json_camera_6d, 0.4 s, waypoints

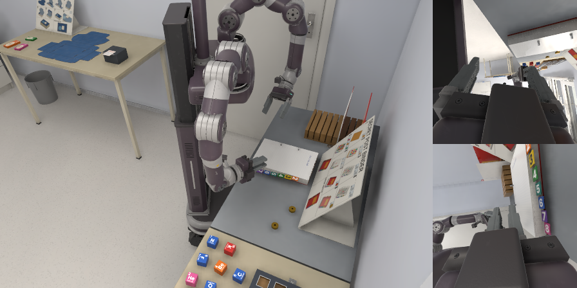R 186 71 1292, 83 -29 48, -1 84 54, 16. L 266 -145 1503, -42 91 -2, 62 27 -74, 94. Base. Camera 1016, -5 -75 -66
{"right": {"position": [0.186, 0.071, 1.292], "rotation": [0.559, 0.449, -0.697, -0.009, 0.844, 0.536], "gripper": 0.016}, "left": {"position": [0.266, -0.145, 1.503], "rotation": [0.662, 0.323, 0.676, 0.619, 0.273, -0.736], "gripper": 0.094}, "base": [0.000, 0.000, 0.000]}

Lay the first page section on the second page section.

{"right": {"position": [0.251, 0.010, 1.282], "rotation": [0.703, 0.096, -0.705, 0.152, 0.947, 0.281], "gripper": 0.016}, "left": {"position": [0.267, -0.144, 1.503], "rotation": [0.664, 0.315, 0.679, 0.618, 0.280, -0.734], "gripper": 0.094}, "base": [0.000, 0.000, 0.000]}
